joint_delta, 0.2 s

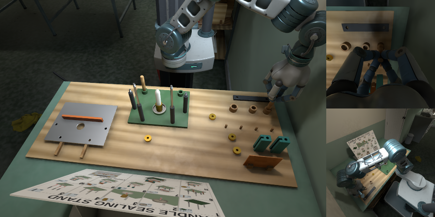R joints 0 -61 28 85 0 67 19, 435 377 957, 0 0 -100, 75 66 0, 9, tips 0 -15 156, 15 0 156, 0 13 157, -13 0 157. Torso joints 572. Base. Camera 927 31 1500, -61 -9 -78, -7 100 -6

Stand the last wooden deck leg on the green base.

R497506465490500544497491t500510495i484500492m500483490r517500490 B500500500
